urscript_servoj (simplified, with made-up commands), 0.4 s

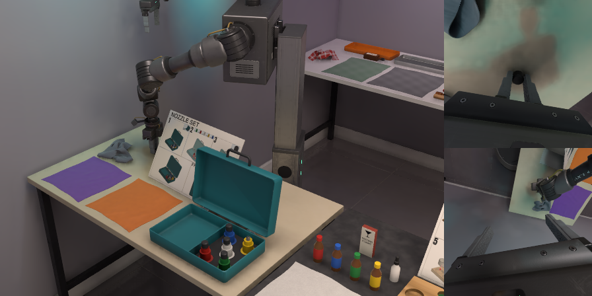R joints 147 -2 -144 95 -30 53 -173, 520 -85 551, 0 0 -100, 0 100 0, 110. L joints 69 0 -123 64 -52 -6 -31, 492 72 19, 0 0 -100, -16 -99 0, 23. Torso joints 916. Base. Camera -399 2181 1230, 23 -85 -47, -97 -25 -2
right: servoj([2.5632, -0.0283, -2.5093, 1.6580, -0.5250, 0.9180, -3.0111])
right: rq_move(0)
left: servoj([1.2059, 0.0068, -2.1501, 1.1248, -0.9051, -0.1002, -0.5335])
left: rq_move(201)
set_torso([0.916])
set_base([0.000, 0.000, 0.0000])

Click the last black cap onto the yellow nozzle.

left: servoj([1.2376, 0.0246, -2.1316, 1.1859, -0.9322, -0.1113, -0.5055])
left: rq_move(254)
set_base([0.000, 0.000, -0.0003])
